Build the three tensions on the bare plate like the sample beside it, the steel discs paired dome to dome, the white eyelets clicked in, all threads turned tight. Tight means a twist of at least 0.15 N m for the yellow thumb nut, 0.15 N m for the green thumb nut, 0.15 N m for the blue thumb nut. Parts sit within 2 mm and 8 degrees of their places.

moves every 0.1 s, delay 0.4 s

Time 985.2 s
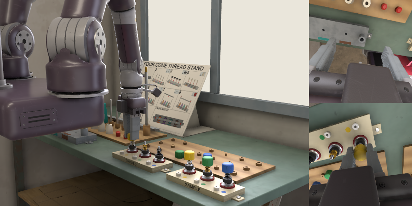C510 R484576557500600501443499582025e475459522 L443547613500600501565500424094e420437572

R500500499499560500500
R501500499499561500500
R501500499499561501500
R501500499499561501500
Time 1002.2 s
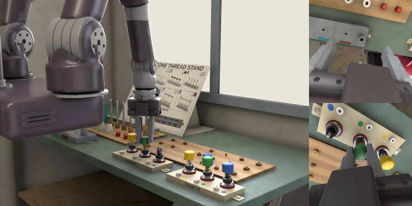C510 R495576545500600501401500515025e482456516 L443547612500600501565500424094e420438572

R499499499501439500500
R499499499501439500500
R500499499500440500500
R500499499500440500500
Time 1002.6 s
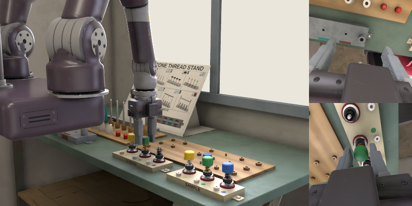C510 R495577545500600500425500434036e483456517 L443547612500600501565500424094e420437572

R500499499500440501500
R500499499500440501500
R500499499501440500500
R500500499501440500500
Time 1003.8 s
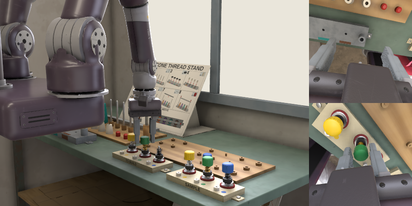C510 R494576545500600500596500527036e482456516 L443547612500600501565500424094e420437572

R500499499500440500500
R500500499501440500500
R500500498501440500500
R500499498501439500500
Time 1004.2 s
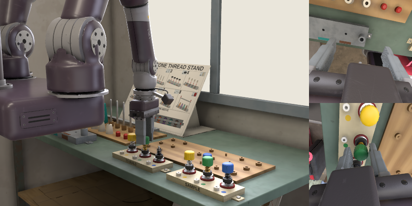C510 R495576545500600500538500592036e483456516 L443547612500600501565500424094e420437572

R500499499501444500464
R500499499500465500500
R500499499500492500500
R500499499500524500500
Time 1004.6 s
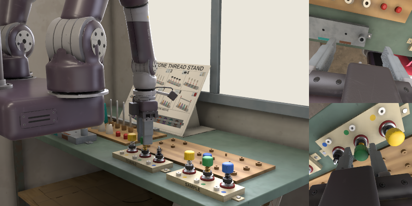C510 R495576544500600500452500588036e482456516 L443547612500600501565500424094e420437572

R500499499500548500500
R500499499500559500500
R500499499499561500500
R500499498499560500500
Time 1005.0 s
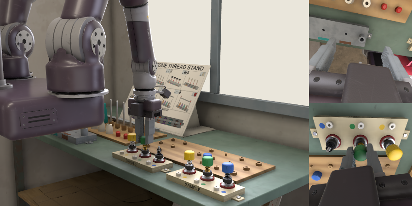C510 R494576545500600500424500565026e482456516 L443547613500600501565500424094e420437572

R500499498499560499500
R500499498499560499500
R500499498499560500500
R500499498499560500500
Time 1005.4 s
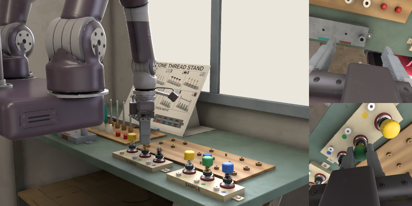C510 R494576545500600500499500600025e483456516 L443547612500600501565500424094e420437572

R500499498499561500500
R500499498499561500500
R500499498500560500500
R500499498500560500500
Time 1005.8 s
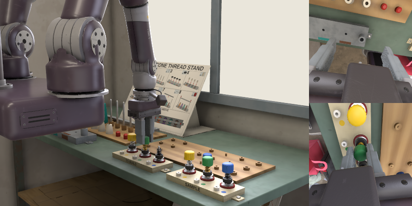C510 R494576545500600501577499563025e482456516 L443547612500600501565500424094e420437572

R500499498499560500500
R500499498499560500500
R500499498500560500500
R500499498500560500500
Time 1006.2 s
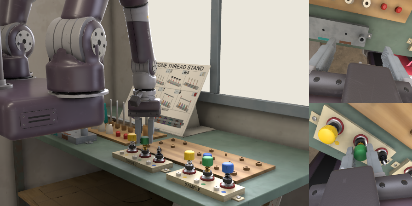C510 R495577545500600501598500479025e482456516 L443547613500600501565500424094e420437572

R500499498499561500500
R500499498499561500500
R500499498499560500500
R500499498499560499500
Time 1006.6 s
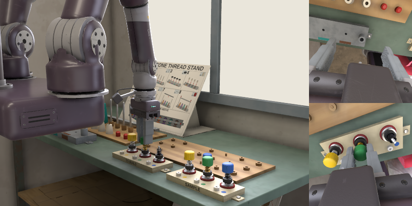C510 R495577545500600500554500416025e483456516 L443547612500600501565500424094e420437572

R500499498499560500500
R500499498499559500500
R500499498499560500500
R500499498499560500500
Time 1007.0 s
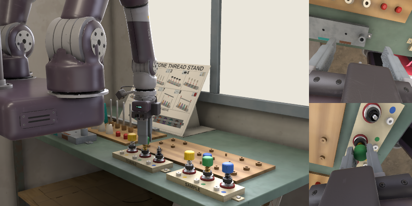C510 R495577545500600501467501405025e483456516 L443547612500600501565500424094e420437572

R500499498499556500500
R500499498499535500500
R500499498500513500500
hold
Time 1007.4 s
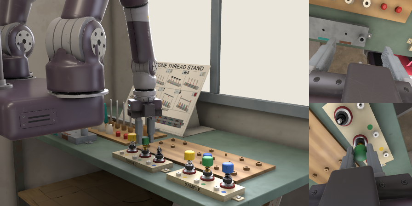C510 R495577545500600501403500477025e483456516 L443547612500600501565500424094e420437572

R500499499500500500500
hold
hold
R500499499500475500510
